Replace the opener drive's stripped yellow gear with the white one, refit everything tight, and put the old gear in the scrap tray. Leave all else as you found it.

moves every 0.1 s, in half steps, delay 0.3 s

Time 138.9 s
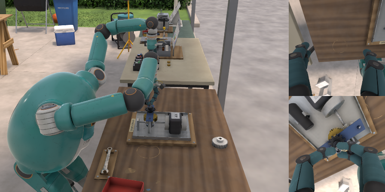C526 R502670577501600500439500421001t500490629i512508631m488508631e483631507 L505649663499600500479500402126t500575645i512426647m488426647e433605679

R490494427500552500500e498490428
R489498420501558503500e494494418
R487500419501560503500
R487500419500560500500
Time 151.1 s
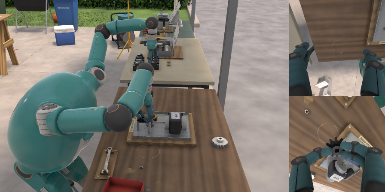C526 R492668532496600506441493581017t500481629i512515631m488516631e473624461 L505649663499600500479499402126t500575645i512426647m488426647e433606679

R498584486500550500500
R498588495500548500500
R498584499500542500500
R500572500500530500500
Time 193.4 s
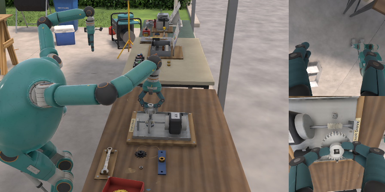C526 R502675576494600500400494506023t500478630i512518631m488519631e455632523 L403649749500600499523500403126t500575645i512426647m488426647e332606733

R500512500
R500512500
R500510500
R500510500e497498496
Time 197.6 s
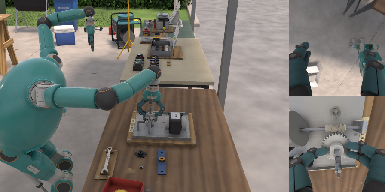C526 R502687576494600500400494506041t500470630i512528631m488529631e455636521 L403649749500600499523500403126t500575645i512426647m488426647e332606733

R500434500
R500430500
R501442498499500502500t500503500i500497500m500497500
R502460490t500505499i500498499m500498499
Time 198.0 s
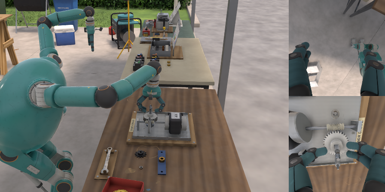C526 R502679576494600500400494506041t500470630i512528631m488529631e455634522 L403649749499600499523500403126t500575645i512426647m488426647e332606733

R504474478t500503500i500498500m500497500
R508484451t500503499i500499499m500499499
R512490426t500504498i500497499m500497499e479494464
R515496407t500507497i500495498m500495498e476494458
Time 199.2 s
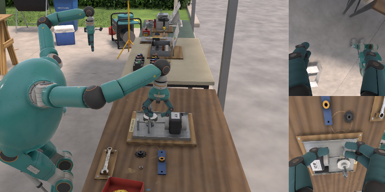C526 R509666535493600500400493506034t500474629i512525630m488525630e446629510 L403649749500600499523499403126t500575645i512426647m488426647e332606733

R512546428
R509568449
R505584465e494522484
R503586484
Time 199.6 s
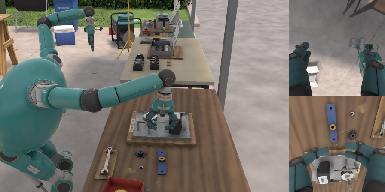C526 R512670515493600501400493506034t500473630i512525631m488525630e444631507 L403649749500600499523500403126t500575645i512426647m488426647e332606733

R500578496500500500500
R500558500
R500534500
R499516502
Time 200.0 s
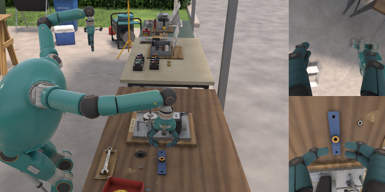C526 R513688508493600500400493506034t500473630i512525631m488525630e443636503 L403649749500600499523500403126t500575645i512426647m488426647e332606733

hold
hold
hold
R502510501
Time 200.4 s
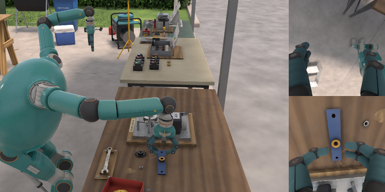C526 R513695508493600500400493506034t500473630i512525631m488525630e443639502 L403649749500600499523500403126t500575645i512426647m488426647e332606733

R502522501500498500500
R499536502
R499542502500498500500
R500536500
R502524501
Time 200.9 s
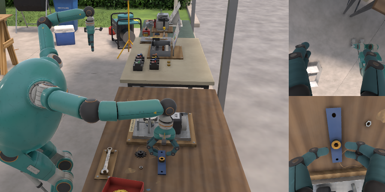C526 R513698509493600500400493505034t500473630i512525631m488525630e443640502 L403649749499600499523500403126t500575645i512426647m488426647e332606733

R500512500
hold
hold
Rt500506500i500496500m500496500
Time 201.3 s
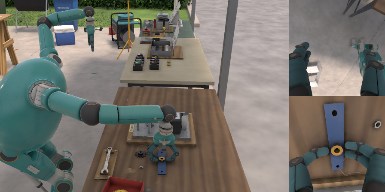C526 R513705509493600500400493504034t500473630i512525631m488525630e443643502 L403649749499600499523500403126t500575645i512426647m488426647e332606733

Ri500495500m500495500
Ri500495500
Rt500498500i500495500m500495500
Ri500495500m500495500
Ri500495500
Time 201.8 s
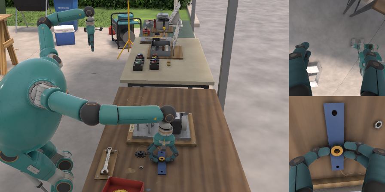C526 R513705509493600500400493504028t500477630i512522631m488522630e443643502 L403649749500600499523500403126t500575645i512426647m488426647e332606733

Rt500500499i500499500m500500501
Rt500504498i500499499m500499499
Rt500509496i500496497m500496497
Rt500514494i500490495m500490495
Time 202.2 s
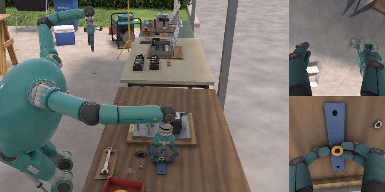C526 R513705509493600500400493504024t500476630i512517631m488517630e443643502 L403649749500600499523500403126t500575645i512426647m488426647e332606733

Rm500490496
Rt500511495i500490496
Rm500490496
hold
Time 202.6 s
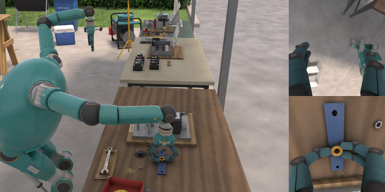C526 R513705509493600500400493504018t500480628i512515630m488516630e443643502 L403649749500600499523500403126t500575645i512426647m488426647e332606733

Rm500490495
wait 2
R500492500
R500482500
R503458499
R500436500
R500414500e505466509
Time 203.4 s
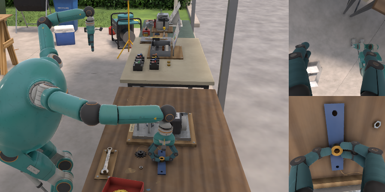C526 R513704509493600500400493504018t500481629i512515631m488516630e443643502 L404649749499600499523500403126t500575645i512426647m488426647e332606733

R501400503e507462514
R499400515e508464517
R495410529e508468517
R492426545500502500500
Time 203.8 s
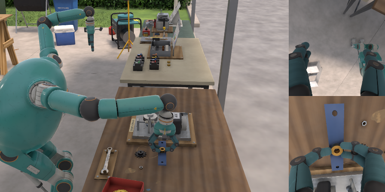C526 R514689509493600500400493504018t500481629i512515631m488516630e443638503 L404649749500600499523500403126t500575645i512426647m488426647e332606733

R489446561
R486466582
R485482599
R484494605
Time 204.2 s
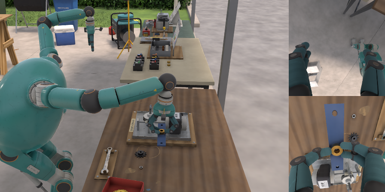C526 R512671516493600500400493505018t500481629i512515631m488516630e444631506 L404649749499600499523500403126t500575645i512426647m488426647e332605733

R482498604501502503500e514496522
R482500604e520494529
R482498604e520496532
R481498606e524498538
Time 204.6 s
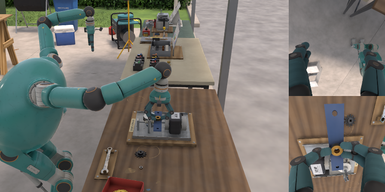C526 R509668537493600500400493505018t500481629i512515631m488516630e446630509 L404649749499600499523500403126t500575645i512426647m488426647e332605733

R482498604e526498543
R485500594e523500541
R487500580501502498500e520496538
R491504557
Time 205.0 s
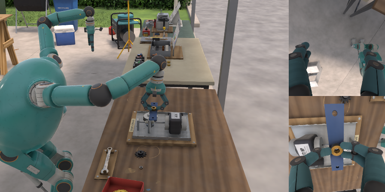C526 R505668560492600500400492506018t500481629i512515631m488516630e451629516 L404649749499600499523500403126t500575645i512426647m488426647e332606733

R495502535
R498502514
hold
hold
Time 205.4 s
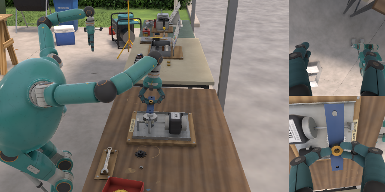C526 R502669576493600500400493507018t500481629i512515631m488516630e455629524 L403649749500600499523500403126t500575645i512426647m488426647e332605733

hold
R500502500502498501500
R500506500
R500510500500498500500
R500510500
R500510500
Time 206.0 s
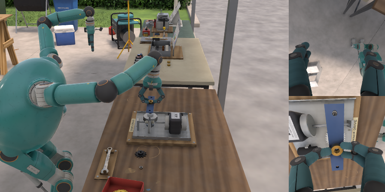C526 R502669577493600501400493506018t500481629i512515631m488516630e455630525 L403649749499600499523500403126t500575645i512426647m488426647e332606733

R500510500
R500510500
R500510500
R500508500
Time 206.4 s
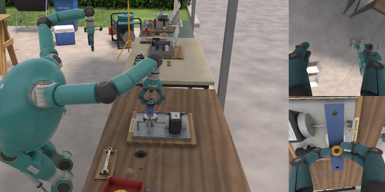C526 R502672577493600501400493505018t500481629i512515631m488516630e455631524 L404649749499600499523500403126t500575645i512426647m488426647e332606733

R500508500
R500510500
R500510500
R500510500
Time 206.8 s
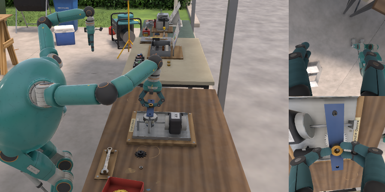C526 R502674577493600501400493505018t500481629i512515631m488516630e455632524 L404649749499600499523500403126t500575645i512426647m488426647e332606733

R500512500
R502514501
R502500501
R502498501
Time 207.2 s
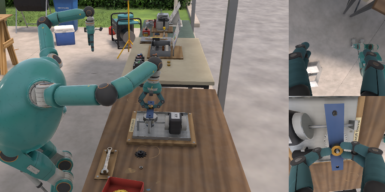C526 R502676577493600501400493505018t500481629i512515631m488516630e455633523 L403649749500600499523500403126t500575645i512426647m488426647e332605733

hold
Ri500489494
hold
hold
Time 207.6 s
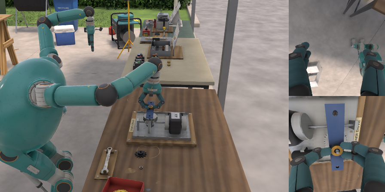C526 R502677577493600501400493505018t500481628i512515631m488516630e456633523 L403649749499600499523500403126t500575645i512426647m488426647e332606733

hold
R502502501
hold
R504502502500498500500
R503504504500496500500
R501504503500498500500
R499504502500502500500
R500504500500506500500
R501502498
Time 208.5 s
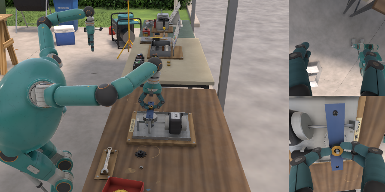C526 R502677577493600501400493504018t500481628i512515631m488516630e456633523 L403649749500600499523500403126t500575645i512426647m488426647e332606733

R503498499
R504500500500498500500
R502502501
R502504501
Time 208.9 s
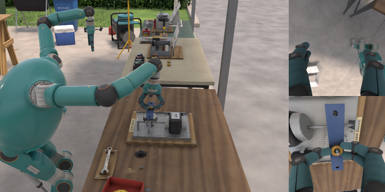C526 R502677577493600501400493506018t500481628i512515631m488516630e455633523 L404649749499600499523500403126t500575645i512426647m488426647e332606733

hold
R500500500
hold
hold
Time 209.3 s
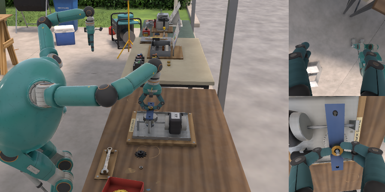C526 R502678577493600501400493506018t500481628i512515631m488516630e456634523 L403649749500600499523500403126t500575645i512426647m488426647e332606733

R502502501
R502506501
R500512500
R500516500498498499500
R502514501
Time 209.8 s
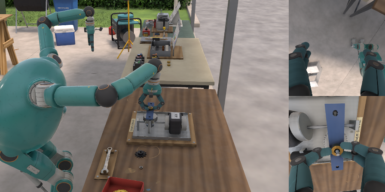C526 R502678577493600501400493506018t500481628i512515631m488516630e456634523 L403649749500600499523500403126t500575645i512426647m488426647e332606733

R500508500
R500508500
hold
hold
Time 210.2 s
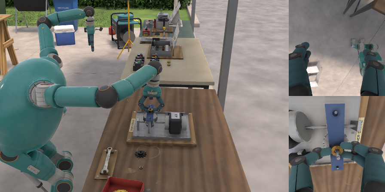C526 R502681577493600500400493505018t500481629i512515631m488516630e456635523 L403649749500600499523500403126t500575645i512426647m488426647e332606733

Rt500507497i500493496m500493497
Rt500502499i500498499m500498499
Rt500499500i500501500m500501500
Rt500497500i500503500m500503500
Rt500496500i500504500m500504500
R500502500t500495500i500507500m500506500
Rt500492501i500508500m500507500
R500496500t500492502
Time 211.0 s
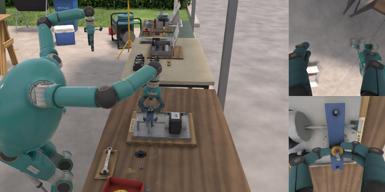C526 R502682577493600500400493505020t500479628i512516630m488517630e456635522 L403649749499600499523500403126t500575645i512426647m488426647e332606733

R500486500t500497501
R500470500t500501500
R502450501
R500440500t500503500i500499500m500499500
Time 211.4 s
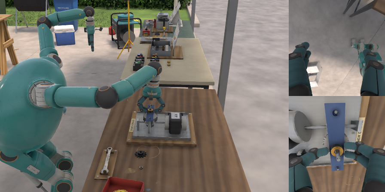C526 R502682577493600500400493505035t500472629i512524630m488524630e456635523 L403649749499600499523500403126t500575645i512426647m488426647e332606733

R499450497
R498466486
R493478464499502502500
R486486436e473488454
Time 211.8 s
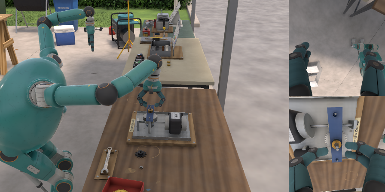C526 R502672577493600500400493505035t500473629i512525630m488525630e456632524 L403649749500600499523500403126t500575645i512426647m488426647e332606733

R482492412
R478494397500502500500
R475498393
R477502394
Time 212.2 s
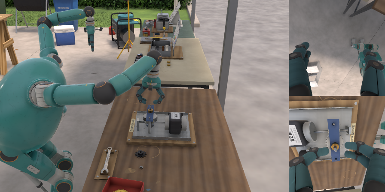C526 R500666569493600500400493506033t500474629i512524630m488524630e453629519 L404649749499600499523499403126t500575645i512426647m488426647e332606733

R477504394500502500500
R478512397
R481530409
R484550426
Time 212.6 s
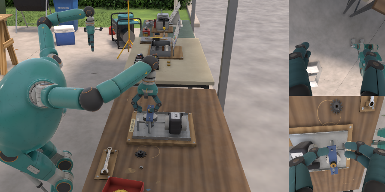C526 R495666546493600500400493507033t500474629i512524630m488524630e442629504 L403649749500600499523499403126t500575645i512426647m488426647e332606733

R489570448500502500500
R492586465
R497588483e485506489
R498580495e495504496
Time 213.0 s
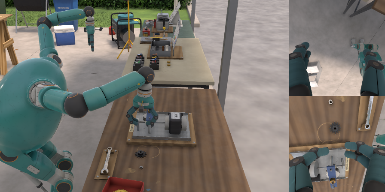C526 R491672526493600501401493507033t500474629i512524630m488524630e430630493 L403649749500600499523499403126t500575645i512426647m488426647e332606733

R500556500
R500534500500502500500
hold
hold
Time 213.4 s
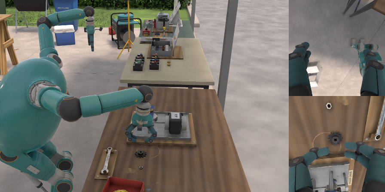C526 R490691522493600501401493508033t500474629i512524630m488524630e426632490 L403649749500600499523500403126t500575645i512426647m488426647e332606733

hold
R500500500
hold
R500508500
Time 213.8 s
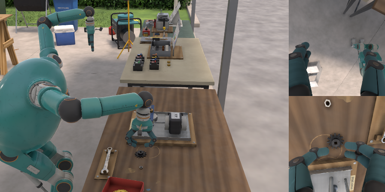C526 R490695522493600501401493509033t500474629i512524630m488524630e427632490 L403649749499600499523500403126t500575645i512426647m488426647e332606733

R500516500500498500500
R500532500
R500544500
R501540503
R499528502
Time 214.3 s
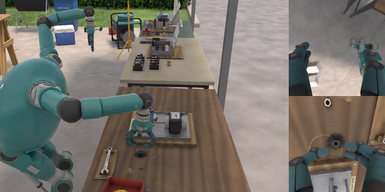C526 R490697522493600501401493509033t500474629i512524630m488524630e427633490 L403649749499600499523500403126t500575645i512426647m488426647e332606733

R500516500
hold
hold
Ri500499500m500499500
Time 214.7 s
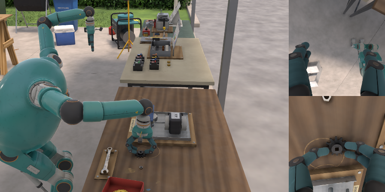C526 R490705522493600501401493508033t500474629i512524630m488524630e428635490 L404649749499600499523500403126t500575645i512426647m488426647e332606733

Rt500504500i500495500m500495500
hold
Rt500504500i500495500m500495500
Rt500503500i500495500m500495500
Ri500495500m500495500
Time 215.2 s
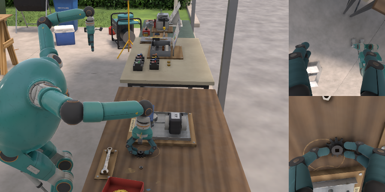C526 R490705522493600501401493508029t500476629i512522630m488522630e428635490 L403649749500600499523500403126t500575645i512426647m488426647e332606733

Rt500503500i500495500m500495500
Rt500503500i500495500m500495500
Rt500499500i500499500m500499500
Rt500503498i500497498m500497498
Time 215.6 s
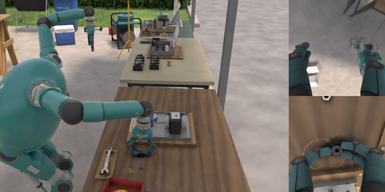C526 R490705522493600501401493508020t500480629i512516630m488516631e428635490 L403649749500600499523500403126t500575645i512426647m488426647e332606733

Rt500508496i500495497m500494497
Rt500510495i500493496m500493496
hold
Rt500511495i500491496m500491496
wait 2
R500492500
R500482500498498499500
R500460500
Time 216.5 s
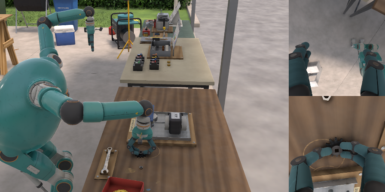C526 R490705522493600501401493508017t500481629i512515630m488515631e428635490 L403649749500600499523500403126t500575645i512426647m488426647e332606733

R500440500
R502418501
R501404503
R503402512
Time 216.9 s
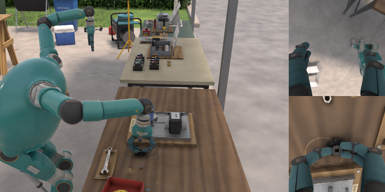C526 R490701522493600500401493507016t500481629i512515631m488515631e427634490 L404649749499600499523500403126t500575645i512426647m488426647e332606733

R506410525500500500500
R510428544
R513446561e538492531
R519468582e546494539
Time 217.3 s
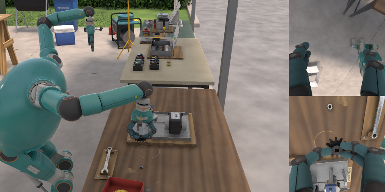C526 R491682523493600500401493507016t500481629i512515631m488515631e427631491 L403649749500600499523500403126t500575645i512426647m488426647e332606733

R522484594500498500500e556496550
R523494601
R522498603
R521500605
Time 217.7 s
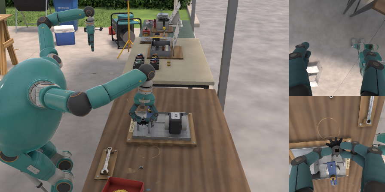C526 R493669536493600500400493507016t500481629i512515631m488515631e435629498 L403649749500600499523500403126t500575645i512426647m488426647e332605733

R521502601
R521502592
R518502579e532498559
R511504556e520492542
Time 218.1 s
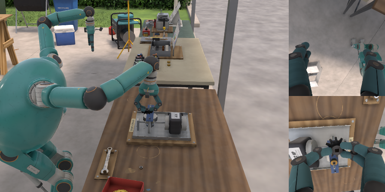C526 R498669558493600500400493507016t500481629i512515631m488515631e448630511 L403649749499600499523500403126t500575645i512426647m488426647e332605733

R507504532e510500522
R503502512e505502509
R501502503
hold
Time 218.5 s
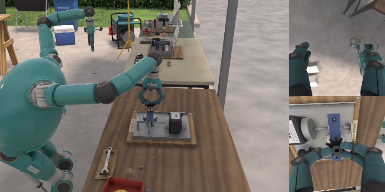C526 R502669575493600500400493506016t500481629i512515631m488515631e455630524 L404649749499600499523500403126t500575645i512426647m488426647e332606733

hold
R500502500
R498506499500502500500
R497510501
R499512502502502501500
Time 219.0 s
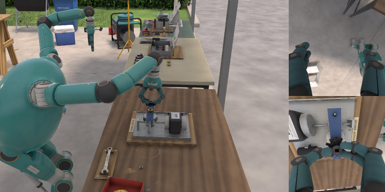C526 R502670577493600500400493506016t500481629i512515631m488515631e456630525 L403649749500600499523500403126t500575645i512426647m488426647e332605733

R500510500
R500514500
R501516503
R501512503
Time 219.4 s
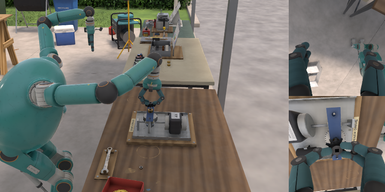C526 R502671577493600500401493508016t500481629i512515631m488515631e456631525 L403649749500600499523500403126t500575645i512426647m488426647e332605733

R501510503
R501512503
R501512503
R500500500
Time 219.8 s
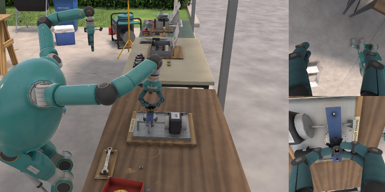C526 R502674577493600501401493508016t500481629i512515631m488515631e456632524 L403649749500600499523500403126t500575645i512426647m488426647e332605733

R501494503
R501494503
Rt500509495i500490495m500490494
hold
